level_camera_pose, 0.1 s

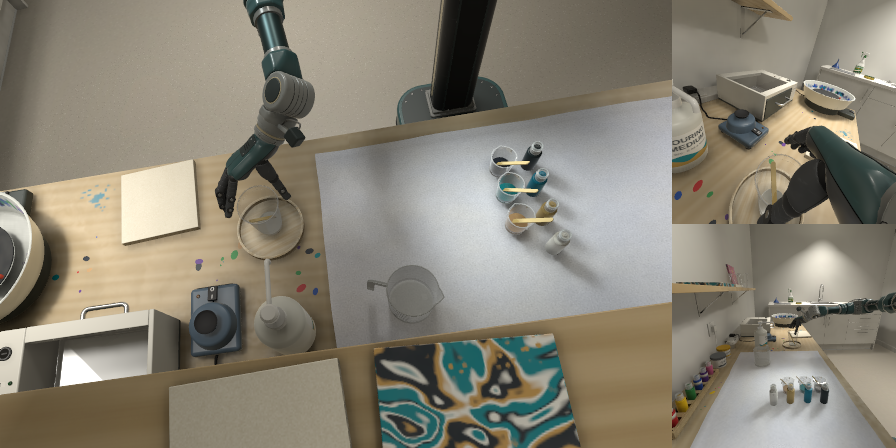R -249 800 381, 0 89 -45, -93 -16 -32, 96, tips 16 -13 123, 21 106 124, 4 106 125, -13 106 122, -27 100 105. Camera 930, -11 92 38, 99 11 0
R438700345500589455407484468096t500500500i500500500m500500500r500500500l500500500

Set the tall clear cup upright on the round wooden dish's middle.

R439692347501589455407484468096l499504497
